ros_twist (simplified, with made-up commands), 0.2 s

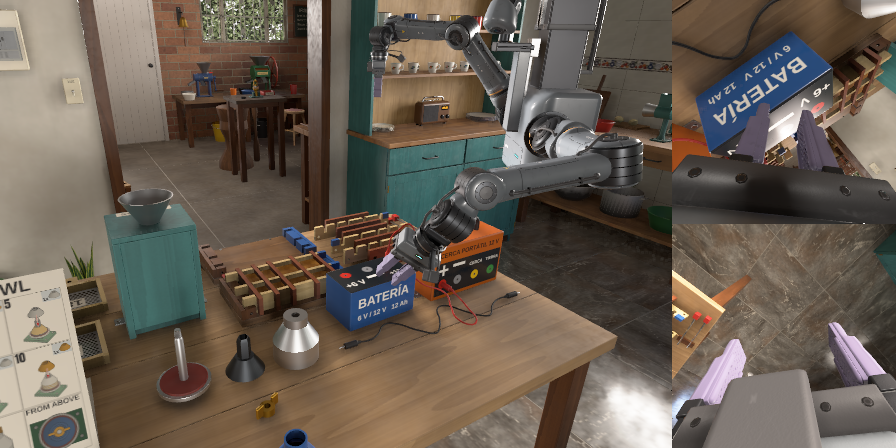R 540 -377 415, 0 0 -100, 0 -100 0, 94. L 477 613 139, 55 -32 -77, 83 10 55, 32. Base. Camera 505 1534 638, 9 -92 -38, -99 -11 1

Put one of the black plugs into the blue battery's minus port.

right_twist: {linear: {x: 0.000, y: 0.000, z: 0.000}, angular: {x: 0.00, y: 0.00, z: 0.00}}
right_gripper: {position: 0.094}
left_twist: {linear: {x: 0.045, y: 0.095, z: -0.023}, angular: {x: 0.99, y: -0.43, z: -0.59}}
left_gripper: {position: 0.032}
cmd_vel: {linear: {x: 0.000, y: 0.000}, angular: {z: 0.00}}
